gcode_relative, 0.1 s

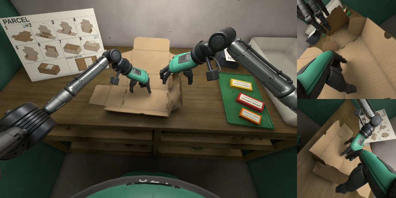R 485 -90 141, 16 -11 -98, 14 99 -9, 90, tips 15 -4 124, 23 99 126, 6 102 125, -10 40 66, -21 39 59. L 517 64 28, 1 0 -100, -7 100 0, 52, tips 14 0 125, 16 -90 128, 6 -44 75, -10 -40 66, -21 -39 60. Base. Head 3 50. Camera 109 4 539, 58 4 -82, 6 -100 0

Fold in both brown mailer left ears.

T1 G91 G1 X0.3 Y6.1 Z7.8 A0.9 B0.7 C-2.4 S68.0
T1 M100 (thumb) 0.1 3.2 0.0
T1 M100 (index) -0.1 -2.6 -0.4
T1 M100 (middle) -0.4 -3.8 -0.3
T2 G91 G1 X-2.6 Y6.7 Z7.0 A-0.1 B0.0 C0.1 S43.9
T2 M100 (thumb) -0.1 -2.1 -3.4
